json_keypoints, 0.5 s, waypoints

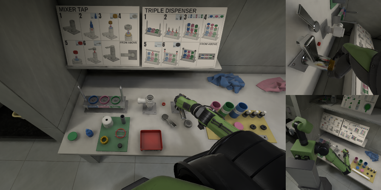R 453 -450 117, 68 -57 -47, 64 77 0, 26, tips 16 19 124, 16 76 125, 7 43 70, -10 41 62. Base. Head -25 53. Camera 117 -32 787, 55 -25 -80, -42 -91 0
{"arm": {"points": [372.1, -382.3, 173.4, 438.6, -468.0, 117.2, 468.0, -432.8, 117.1], "thumb": [15.5, 18.6, 124.0], "index": [15.9, 75.7, 125.3], "middle": [6.6, 43.4, 70.1], "ring": [-9.8, 40.5, 61.9]}, "base": [0.0, 0.0, 0.000], "head": [-0.436, 0.924]}

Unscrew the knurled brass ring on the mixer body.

{"arm": {"points": [409.3, -372.8, 196.7, 434.2, -462.8, 117.7, 475.5, -439.1, 118.1], "thumb": [15.6, 17.3, 124.0], "index": [14.9, 76.8, 125.3], "middle": [6.5, 43.4, 74.1], "ring": [-9.8, 40.5, 65.9]}}
